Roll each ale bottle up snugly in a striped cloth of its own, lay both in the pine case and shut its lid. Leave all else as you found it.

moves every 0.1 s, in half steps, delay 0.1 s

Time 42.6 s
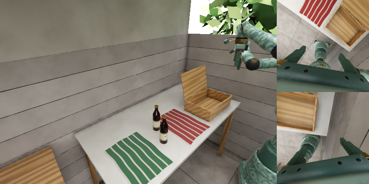C527 R736612586500600500548500588110e718586522 L664573493500600500549500587110e671539424

hold
L501500498 B500501500
B502504499
R501498498 B504508498
B505512497
B507517496
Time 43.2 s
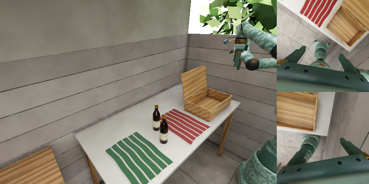C527 R734612585500600500549500587110e715586520 L662573492500600500549500587110e668540422

B509521495
B511525494
B512528493
B514532492
B515536491
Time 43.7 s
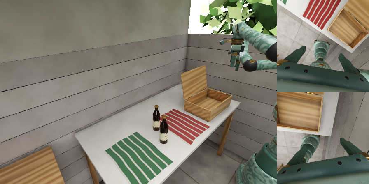C527 R727612578500600500550500586110e708586514 L653573486500600500551500586110e659540417

B517540490
B518543490
B520546489
B521549488
L500498500 B523552487
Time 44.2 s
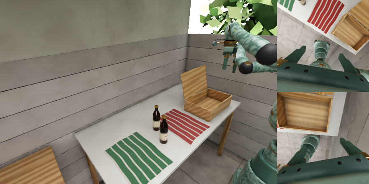C527 R711612563500600500554500584110e688586500 L633573475500600500555500584110e635540405

B524554486
B525557486
B525559486
B527561485
B528563484
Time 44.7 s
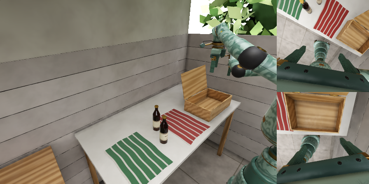C527 R690612546500600500558500581110e665586485 L608573462500600500559500581110e607539393

B528565484
B528565484
B529566484
B530567484
B530568483
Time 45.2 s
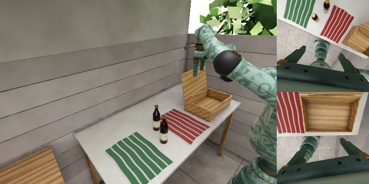C527 R666612529500600500563500578110e637586468 L579573450500600500563500577110e574539380

B530568483
B529568483
B529567484
B530568483
B529566484
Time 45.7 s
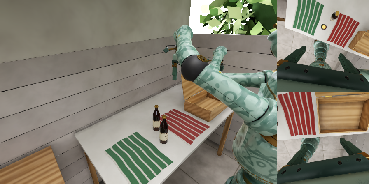C527 R640612512500600500568500574110e607586454 L549573438500600500568500573110e539539370

B528565484
B528563485
B527562485
B526560485
B525557486
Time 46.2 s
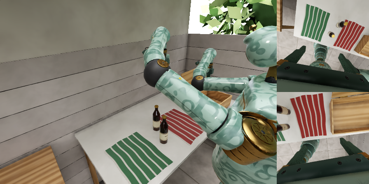C527 R615612498500600500572500570110e579586442 L519573430500600500572500569110e506539361

B524556486
B523553487
B522550488
B521547489
B519544489
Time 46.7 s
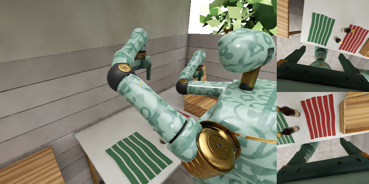C527 R593612488500600500575500566110e555586433 L495573424500600500575500566110e478539356

B518541490
B516537491
B514534492
B513530492
B511526493
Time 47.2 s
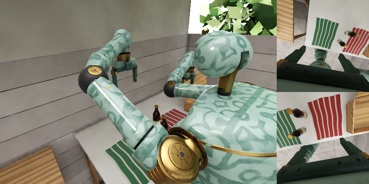C527 R580612481500600500577500564110e541586428 L479573420500600500577500564110e462539354

B509522495
B507518496
B506514497
B504510497
B503505498
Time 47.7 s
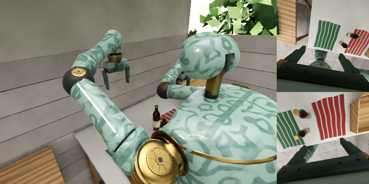C527 R571612478500600500578500563110e530586425 L470573419500600500578500562110e450539352

hold
hold
hold
hold
hold
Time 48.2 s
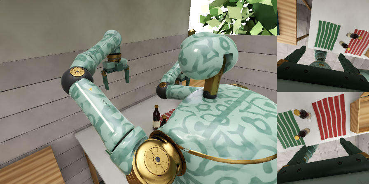C527 R571612478500600500578500563110e530586425 L470573419500600500578500562110e450539352

hold
hold
hold
R501498498
R504494501501500498500
R509488504502500494500
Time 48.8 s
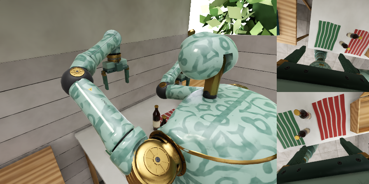C527 R571612478500600500578500563110e530586425 L470573419500600500578500562110e450539352

R514484507504498491500
R519478508503498488500e508506510
R523472508505498486500e509510511
R525464510505498482500e509510511
R528458512506498477500e509510511
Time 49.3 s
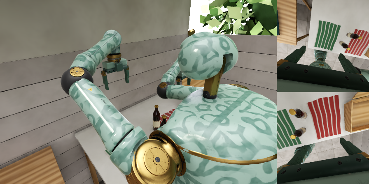C527 R575607480509600503577491563110e531587427 L470573419500600500578500562110e450539352

R531452511506498473500e513508516
R535444509507498471500e515512517
R533438508508498467500e517514518
R533432505509498462500e518518517
R529424503506498458500e521518519
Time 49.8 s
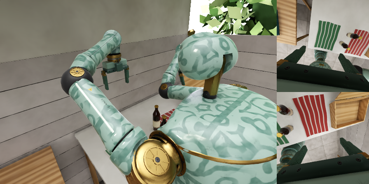C527 R584592483536593510570466563110e536590432 L470573419500600500578500562110e450539352

R526420498506500456500e523518520
R518416495506502451500e524520521
R511412491507504447500e525524520
R501408484506506444500e527524521
R488408478504508440500e530526520
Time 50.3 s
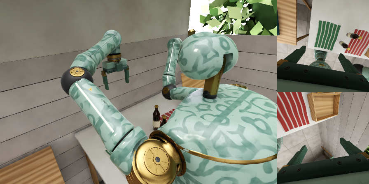C527 R589573482568572514552440560110e540594436 L470573419500600500578500562110e450539352

R476410472505510436500e533528520
R461418469506510434500e535530519
R444426462505514431500e538532519
R430436457507516430500e540530520
R421452459508514431500e543530519
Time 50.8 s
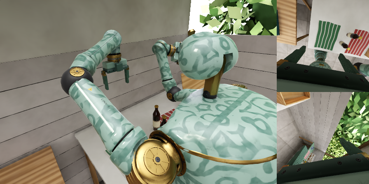C527 R578549473598517507511416553110e551602442 L470573419500600500578500562110e450539352

R424464466511502437500e550528522
R439474480512484450500e559518528
R453476497511462459500
R461478508509450458500
R467480502520454453500
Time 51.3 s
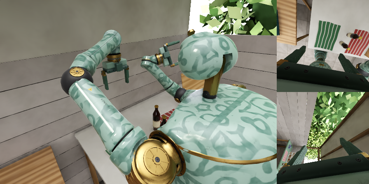C527 R562541468595472515468416543110e562606447 L469573419500600500578500562110e450539352

R486482488540470452500
R510488478559482455500
R527496475565486457500
R535508480559486455500
R541518486550486454500
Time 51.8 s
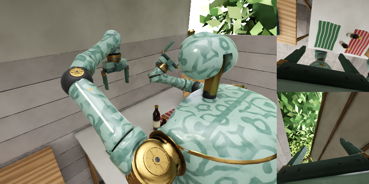C527 R561538464565425514425434496110e599597458 L470573419500600500578500562110e450539352

R547530491542484451500
R554534488534490450500
R554528452537526453500e623452465
R534514400554576474500e589454468
R502512371568608503500e547468481
